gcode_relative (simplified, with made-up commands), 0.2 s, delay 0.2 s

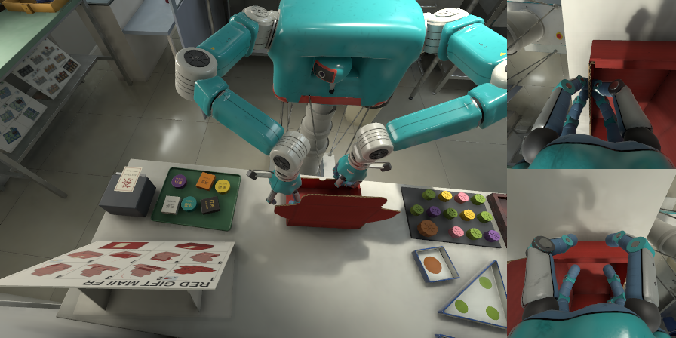R 500 -153 86, 0 -1 -100, -74 67 0, 55, tips 0 -34 123, 34 0 123, 0 35 123, -35 0 123. L 423 29 51, -3 -9 -100, 67 74 -9, 0, tips 0 6 122, 7 0 123, 0 -8 122, -7 0 122. Base. Camera 815 -180 732, -52 -9 -85, -11 99 -4

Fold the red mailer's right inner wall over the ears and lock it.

T1 G91 G1 X-0.8 Y0.1 Z-5.8 A0.0 B0.0 C0.0 S55.0
T2 G91 G1 X0.0 Y0.0 Z0.0 A0.0 B0.0 C0.0 S0.0
